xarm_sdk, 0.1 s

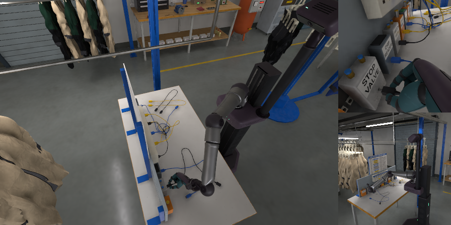R 665 323 55, 72 -2 -69, -3 -100 0, 4, tips 16 32 124, 17 58 126, 7 45 63, -10 42 56, -22 42 51. Base. Camera 792 602 1087, -23 -61 -76, -94 34 1
arm.set_servo_cartesian([664.7, 323.3, 54.7, -179.7, -46.1, -2.0])
arm.set_gripper_position(35)
arm.move_thumb(16.0, 32.3, 124.2)
arm.move_index(16.5, 57.8, 125.6)
arm.move_middle(6.8, 44.8, 63.1)
arm.move_ring(-9.8, 42.2, 55.8)
arm.move_little(-22.0, 42.1, 50.8)
base.move(0.0, 0.0, 0.0)

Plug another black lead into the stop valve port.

arm.set_servo_cartesian([670.0, 323.4, 54.7, -179.8, -46.1, -2.0])
arm.set_gripper_position(0)
arm.move_thumb(18.1, 48.5, 119.1)
arm.move_index(18.8, 41.6, 119.5)
arm.move_middle(6.8, 44.9, 63.1)
arm.move_ring(-9.9, 42.0, 56.2)
arm.move_little(-21.3, 41.3, 51.4)
base.move(0.2, 0.1, 0.0)
